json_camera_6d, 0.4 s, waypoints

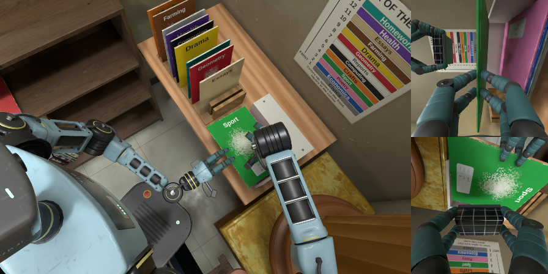R 187 17 746, 19 5 98, -75 -64 18, 67, tips 19 -42 132, 19 42 132, -19 41 132, -19 -42 132. L 77 66 841, 83 -53 20, -3 31 95, 0, tips 19 7 130, 19 -9 131, -19 -9 131, -19 7 130. Base. Camera 1724, 3 -31 -95
{"right": {"position": [0.187, 0.017, 0.746], "rotation": [-0.632, 0.770, 0.089, -0.751, -0.636, 0.178], "gripper": 0.067, "thumb": [0.019, -0.042, 0.132], "index": [0.019, 0.042, 0.132], "middle": [-0.019, 0.041, 0.132], "ring": [-0.019, -0.042, 0.132]}, "left": {"position": [0.077, 0.066, 0.841], "rotation": [0.560, 0.794, -0.237, -0.031, 0.306, 0.952], "gripper": 0.000, "thumb": [0.019, 0.007, 0.130], "index": [0.019, -0.009, 0.131], "middle": [-0.019, -0.009, 0.131], "ring": [-0.019, 0.007, 0.130]}, "base": [0.000, 0.000, 0.000]}

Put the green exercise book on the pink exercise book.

{"right": {"position": [0.187, 0.017, 0.746], "rotation": [-0.632, 0.770, 0.089, -0.751, -0.636, 0.178], "gripper": 0.053, "thumb": [0.019, -0.023, 0.130], "index": [0.019, 0.010, 0.126], "middle": [-0.019, 0.011, 0.126], "ring": [-0.019, -0.010, 0.126]}, "left": {"position": [0.086, 0.089, 0.902], "rotation": [0.553, 0.797, -0.242, -0.095, 0.349, 0.932], "gripper": 0.000, "thumb": [0.019, -0.011, 0.121], "index": [0.019, 0.024, 0.108], "middle": [-0.019, 0.024, 0.107], "ring": [-0.019, -0.022, 0.110]}, "base": [0.000, 0.000, 0.000]}
